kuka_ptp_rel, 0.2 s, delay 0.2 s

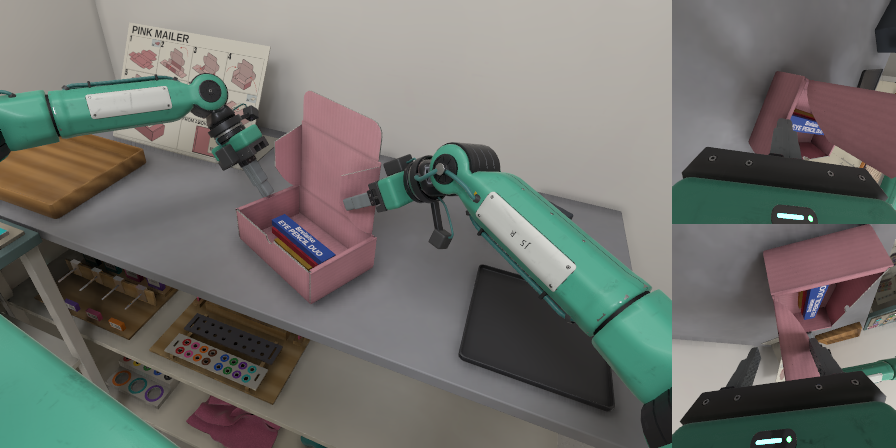R joints 81 29 -78 89 -82 48 -16, 679 39 999, 21 76 -62, -95 31 5, 72. L joints 86 52 -88 81 121 -70 22, 672 260 934, 2 -60 -80, -3 -80 60, 0. Torso joints 568. Base. Camera 99 -220 1423, 69 38 -61, 51 -86 4

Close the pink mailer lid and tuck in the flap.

R: PTP_REL {A1 -0.13, A2 0.01, A3 0.17, A4 -0.17, A5 0.33, A6 0.16, A7 -0.62}
R: GRIP(8.7)
L: GRIP(0.1)
